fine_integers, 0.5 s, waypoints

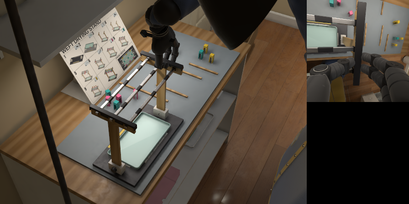R 682 -194 344, -4 -32 -95, -10 -94 32, 10, tips 0 -17 176, 15 16 178, -15 16 178. Base. Camera 248 908 1318, 29 -64 -71, -91 -41 0
68212,-19376,34385,28072,-1493,-311,1040,0,-1727,17593,1517,1574,17763,-1517,1551,17790,0,0,0

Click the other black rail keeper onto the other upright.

67875,-19292,33930,29495,-1558,-194,0,0,616,16469,1517,-339,16940,-1517,-421,16908,-5,-4,-2
